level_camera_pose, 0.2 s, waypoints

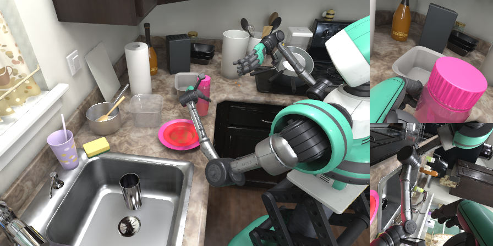R 230 471 970, -91 40 -5, 3 -7 -100, 96, tips 15 -9 124, 21 103 125, 4 103 125, -13 104 122, -28 102 103. L 92 649 1027, 65 59 47, 58 0 -81, 77, tips 15 -3 126, 21 -94 126, 4 -97 125, -12 -97 122, -28 -97 106. Camera 1669, 0 62 78, 100 -1 0
R557618493409540495503493400096t500500500i500500500m500500500r500500500l500500500 L523662507565559547558500419077t500500500i500500500m500500500r500500500l500500500

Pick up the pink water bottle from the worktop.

R557618492409541495503493400096 L525664508565559548559500419084t500506498i500498499l500499500
